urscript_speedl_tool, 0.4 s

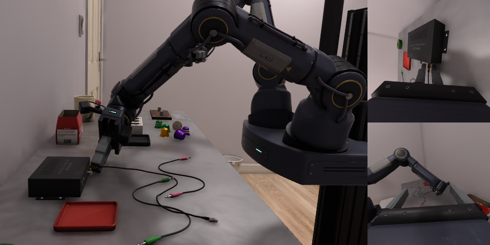R -14 -16 1088, -27 7 -96, -96 -1 27, 110. L -175 233 714, -15 59 -79, -9 79 61, 14. Camera 1058, 1 18 98, 100 -6 0

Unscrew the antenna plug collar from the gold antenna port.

speedl(in_tool([0.000, 0.000, 0.000, 0.00, 0.00, 0.00]), a=5) # right
rq_move(0) # right
speedl(in_tool([-0.001, 0.000, -0.001, 0.05, 0.00, 0.01]), a=5) # left
rq_move(254) # left
